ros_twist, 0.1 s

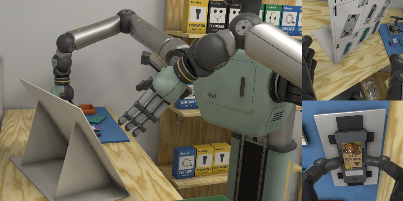R 379 -604 48, -1 1 -100, 92 -39 -1, 35, tips 0 -27 129, 23 101 130, 0 25 131, -23 101 131. L 524 27 269, 26 -74 -63, -67 -60 43, 126, tips 0 76 145, 23 -74 147, 0 -74 147, -23 -74 147. Base. Camera 1088 706 493, -65 -72 -23, -75 66 5

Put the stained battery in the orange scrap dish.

right_twist: {linear: {x: 0.001, y: 0.000, z: -0.049}, angular: {x: 0.00, y: 0.00, z: 0.00}}
right_gripper: {position: 0.035}
right_thumb: {thumb_x: 0.000, thumb_y: 0.000, thumb_z: 0.000}
right_index: {index_x: 0.000, index_y: 0.000, index_z: 0.000}
right_middle: {middle_x: 0.000, middle_y: 0.000, middle_z: 0.000}
right_ring: {ring_x: 0.000, ring_y: 0.000, ring_z: 0.000}
left_twist: {linear: {x: 0.000, y: 0.000, z: 0.000}, angular: {x: 0.00, y: 0.00, z: 0.00}}
left_gripper: {position: 0.126}
left_thumb: {thumb_x: 0.000, thumb_y: 0.000, thumb_z: 0.000}
left_index: {index_x: 0.000, index_y: 0.000, index_z: 0.000}
left_middle: {middle_x: 0.000, middle_y: 0.000, middle_z: 0.000}
left_ring: {ring_x: 0.000, ring_y: 0.000, ring_z: 0.000}
cmd_vel: {linear: {x: 0.000, y: 0.000}, angular: {z: 0.00}}
